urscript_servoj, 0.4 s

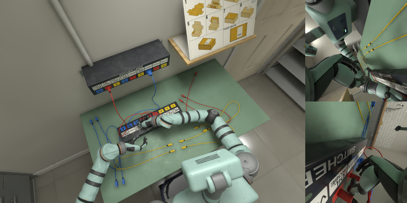R joints 88 31 -57 96 -154 59 135, 624 104 865, 80 9 -60, -14 99 -3, 13, tips 13 22 90, 14 58 91, 5 36 63. L joints 76 96 -48 119 -36 60 25, 481 162 969, 56 -67 -50, 77 64 0, 23, tips 12 -21 105, 18 -57 105, 3 -57 105. Torso joints 107. Base. Camera 250 173 1806, 43 -18 -88, -44 -90 -3
servoj([1.5330, 0.5397, -0.9941, 1.6838, -2.6808, 1.0211, 2.3482]) # right
rq_move(214) # right
set_thumb([0.013, 0.022, 0.090]) # right
set_index([0.014, 0.058, 0.091]) # right
set_middle([0.005, 0.036, 0.063]) # right
servoj([1.3273, 1.6713, -0.8336, 2.0732, -0.6352, 1.0467, 0.4327]) # left
rq_move(182) # left
set_thumb([0.012, -0.021, 0.105]) # left
set_index([0.018, -0.057, 0.105]) # left
set_middle([0.003, -0.057, 0.105]) # left
set_torso([0.107])
set_base([0.000, 0.000, 0.0000])

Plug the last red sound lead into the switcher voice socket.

servoj([1.5578, 0.5934, -0.9988, 1.9159, -2.7879, 1.1981, 2.4639]) # right
rq_move(208) # right
set_thumb([0.014, 0.021, 0.091]) # right
set_middle([0.005, 0.036, 0.062]) # right
servoj([1.3250, 1.6736, -0.8325, 2.0724, -0.6324, 1.0488, 0.4280]) # left
rq_move(183) # left
set_thumb([0.013, -0.021, 0.105]) # left
set_middle([0.003, -0.058, 0.105]) # left
set_base([0.000, 0.000, -0.0002])
